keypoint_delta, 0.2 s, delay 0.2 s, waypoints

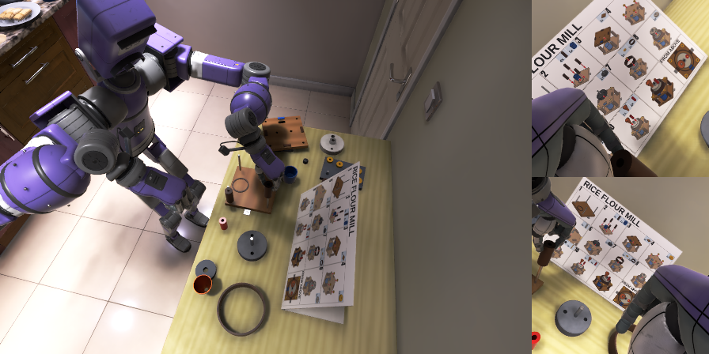R -207 623 333, -1 100 0, 98 1 -19, 18, tips 15 24 124, 15 70 125, 6 43 74, -10 40 66. L 20 760 474, 2 100 -1, -80 2 60, 11, tips 15 -28 124, 15 -65 125, 7 -44 66, -10 -42 58. Base. Camera 1786, 1 83 55, 100 -1 0

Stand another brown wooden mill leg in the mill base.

R500501501505500499496499500t500500500i500499500m500500500r500500500 L500506500509499493491500507t501494499i501506499m500500500r500501500 B500500500
